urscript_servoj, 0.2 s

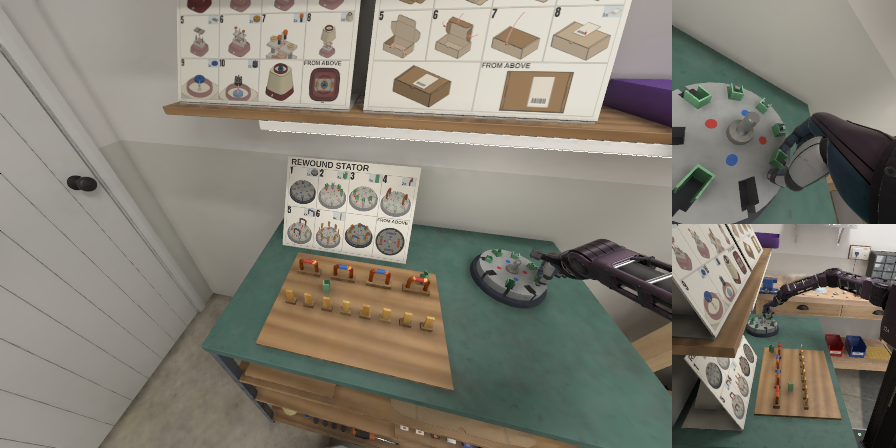R joints 90 85 -112 74 65 -40 53, 439 -610 919, 2 -1 -100, 70 -71 2, 13, tips 12 21 105, 13 58 105, 6 36 59, -9 35 52, -19 34 47. Torso joints 687. Base. Head -7 39. Camera 135 -15 1419, 77 -10 -63, -13 -99 0
servoj([1.5641, 1.4798, -1.9465, 1.2917, 1.1267, -0.6979, 0.9251])
rq_move(214)
set_thumb([0.012, 0.021, 0.105])
set_index([0.013, 0.058, 0.105])
set_middle([0.006, 0.036, 0.059])
set_ring([-0.009, 0.035, 0.052])
set_little([-0.019, 0.034, 0.047])
set_torso([0.687])
set_base([0.000, 0.000, 0.0000])
set_head([-0.1274, 0.6867])

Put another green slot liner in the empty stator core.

servoj([1.5793, 1.4911, -1.9333, 1.3040, 1.1280, -0.7220, 0.9098])
rq_move(212)
set_thumb([0.012, 0.022, 0.104])
set_middle([0.006, 0.037, 0.061])
set_ring([-0.009, 0.035, 0.053])
set_little([-0.018, 0.034, 0.047])
set_base([0.000, 0.000, -0.0001])
set_head([-0.1245, 0.6887])
